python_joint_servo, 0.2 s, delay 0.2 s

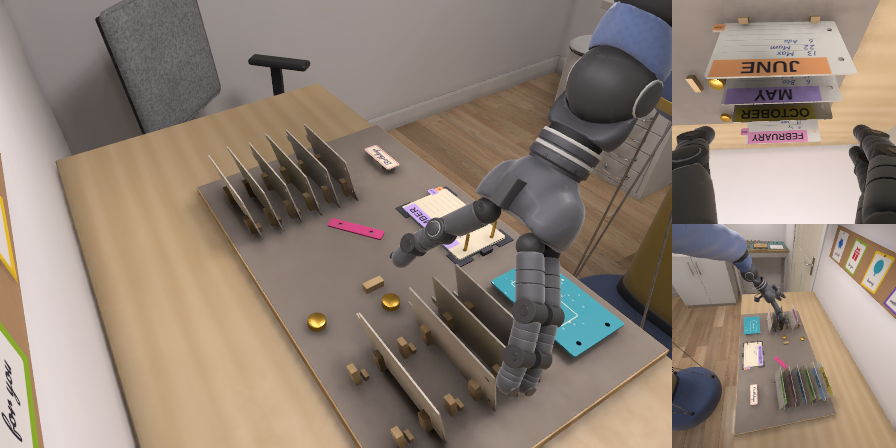R joints 118 9 -119 100 -60 -14 94, 894 89 141, 60 3 -80, 5 100 8, 152, tips 0 -100 172, 15 98 174, -15 99 174. Torso joints 618. Base. Camera 1160 327 571, -35 -66 -67, -87 50 -3
arm.servo_j([2.061, 0.163, -2.075, 1.741, -1.039, -0.242, 1.633])
arm.gripper.move(0.152)
arm.move_thumb(0.000, -0.100, 0.172)
arm.move_index(0.015, 0.098, 0.174)
arm.move_middle(-0.015, 0.099, 0.174)
torso.move(0.618)
base.move(0.000, 0.000, 0.000)

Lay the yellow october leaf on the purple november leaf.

arm.servo_j([2.022, 0.157, -2.086, 1.726, -1.027, -0.269, 1.624])
arm.move_thumb(0.000, -0.093, 0.176)
arm.move_index(0.015, 0.090, 0.178)
arm.move_middle(-0.015, 0.090, 0.178)
